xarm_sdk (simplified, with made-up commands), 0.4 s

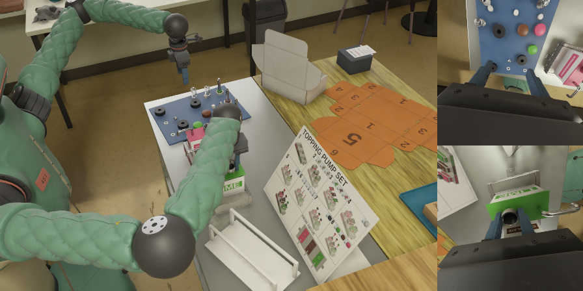R 722 -47 135, 0 0 -100, -99 -17 0, 33. L 624 423 203, 0 0 -100, 17 -98 0, 72. Camera 597 -959 1082, 8 73 -68, 99 -16 -6
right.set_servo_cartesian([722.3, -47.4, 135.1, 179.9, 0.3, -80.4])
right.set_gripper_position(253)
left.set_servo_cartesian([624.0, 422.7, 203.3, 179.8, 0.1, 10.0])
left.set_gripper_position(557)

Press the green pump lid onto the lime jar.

right.set_servo_cartesian([721.1, -47.8, 113.0, 179.9, 0.3, -80.4])
right.set_gripper_position(207)
left.set_servo_cartesian([622.8, 422.4, 204.1, 179.8, 0.1, 10.0])
